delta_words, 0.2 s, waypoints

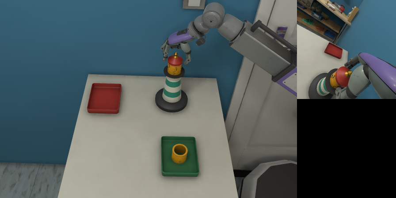R 115 743 945, 1 100 -1, -94 1 34, 67, tips 16 6 122, 24 88 123, 6 88 123, -8 30 74, -17 30 64. Camera 970, 1 71 70, 100 -2 0

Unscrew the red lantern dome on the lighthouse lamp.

R cw 59 close 4t500504500i500500500m500497500r499501504l499502506
